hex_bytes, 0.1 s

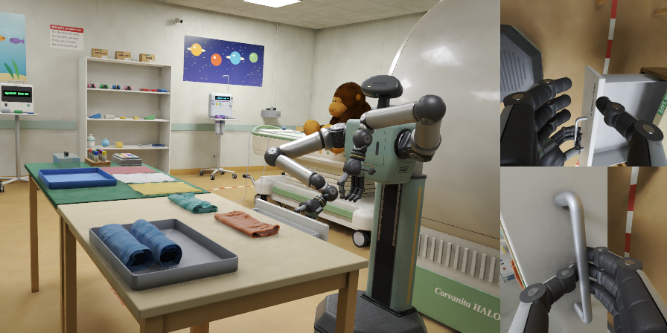R 225 525 1893, -72 53 -45, 45 85 28, 0, tips 0 -8 144, 23 2 144, 0 5 145, -23 1 145. L 401 348 1695, -21 97 -14, -82 -25 -52, 31, tips 0 25 145, 23 -23 147, 0 -24 147, -23 -23 146. Base. Camera 1233, 1 15 99, 100 -5 0

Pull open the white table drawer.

8018217CD7D2802803FFF800800800800800800800800800800800800800800800800800800C15800800800800800800800800800800800800800800800
